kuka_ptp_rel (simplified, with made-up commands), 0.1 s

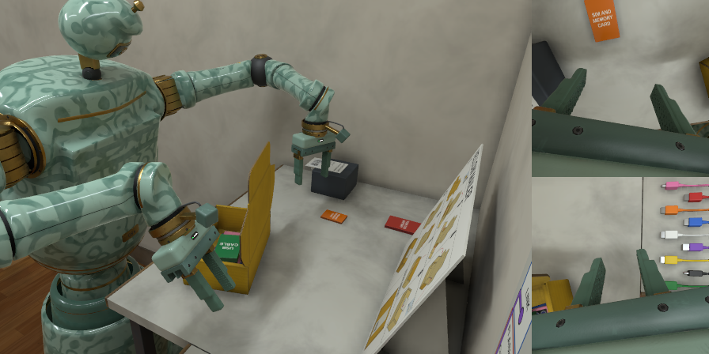R joints 112 54 -100 130 83 -89 101, 536 -202 896, 56 4 -83, 10 -100 2, 40. L joints 120 53 -106 99 130 -101 43, 545 286 896, 1 -2 -100, -55 -84 1, 80. Torso joints 200. Base. Camera 786 -617 1335, -35 83 -43, 92 39 1

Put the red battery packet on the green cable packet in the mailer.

L: PTP_REL {A1 -2.41, A2 -1.38, A3 1.50, A4 -5.10, A5 -3.24, A6 3.93, A7 -1.77}
